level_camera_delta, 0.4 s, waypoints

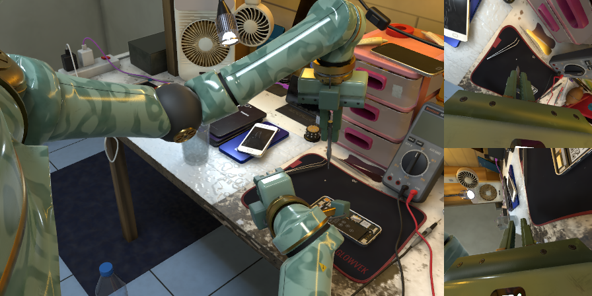R 69 508 606, -20 33 92, 28 92 -27, 13. L 197 450 689, 10 99 2, 94 -9 -33, 8. Camera 568, 0 57 82, 100 0 0

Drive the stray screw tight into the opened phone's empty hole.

R500504503500500500500 L510519505497496512493
